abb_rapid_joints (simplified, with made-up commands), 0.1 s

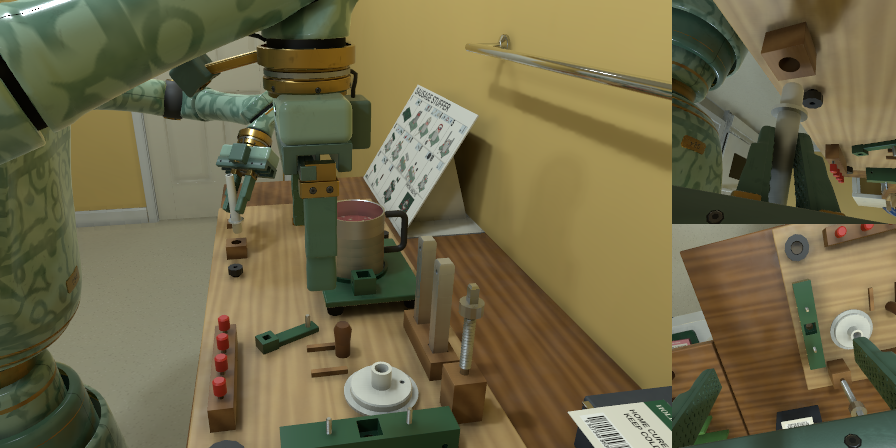R joints 123 62 -90 83 -137 141 147, 511 -428 304, 0 0 -100, 0 100 0, 110. L joints 77 53 -72 106 143 -92 -48, 421 146 118, -33 -59 -74, 85 -52 4, 17. Torso joints 252. Base. Camera 472 -819 485, 14 91 -39, 99 -15 -1
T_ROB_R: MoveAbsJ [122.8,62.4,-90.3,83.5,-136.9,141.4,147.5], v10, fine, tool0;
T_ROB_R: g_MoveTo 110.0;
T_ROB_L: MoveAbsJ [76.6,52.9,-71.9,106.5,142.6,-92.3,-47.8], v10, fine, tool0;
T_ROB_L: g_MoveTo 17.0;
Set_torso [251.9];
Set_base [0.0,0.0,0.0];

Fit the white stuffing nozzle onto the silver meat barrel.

T_ROB_L: MoveAbsJ [79.4,48.1,-73.8,110.8,130.1,-93.2,-44.9], v200, fine, tool0;
T_ROB_L: g_MoveTo 0.0;
Set_base [0.2,0.3,0.0];
